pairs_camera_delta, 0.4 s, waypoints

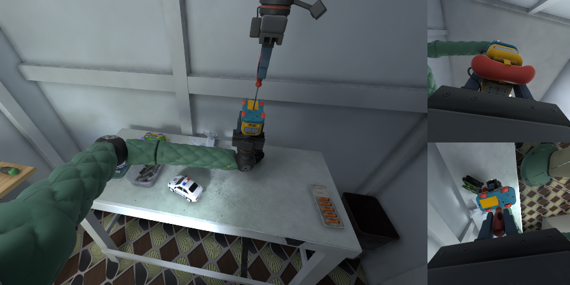R 126 -185 451, -3 76 65, -18 63 -75, 22. L 123 -86 563, 0 -77 -64, -99 -10 12, 57. Base. Head 9 39. Camera 688, 0 -77 -64

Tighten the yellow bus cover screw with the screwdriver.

R: position x=-1 y=+3 z=+0 rotation rx=-1.9 ry=+40.7 rz=+34.4 grip=-21 | L: position x=-1 y=-2 z=-1 rotation rx=-0.5 ry=+0.1 rz=+0.3 grip=-10 | base forward=+0 left=+0 turn_left=-0.1 | head pan=+0.4 tilt=-0.6
